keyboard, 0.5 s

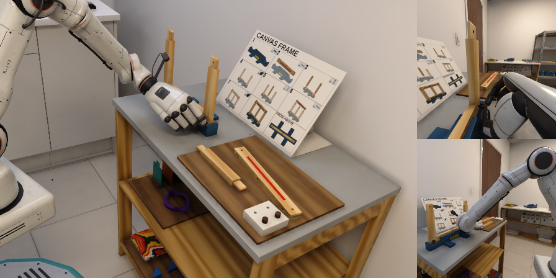R 41 635 1108, 67 74 8, 44 -30 -84, 1, tips 23 50 154, 26 80 157, 10 64 88, -15 61 79, -31 60 72. Base. Camera 671, 5 52 85, 99 -10 0

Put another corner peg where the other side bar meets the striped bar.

> d3 w2 x1 thumb 1 6 -3 index 1 -6 -4 middle 0 -1 1 ring 1 -1 0
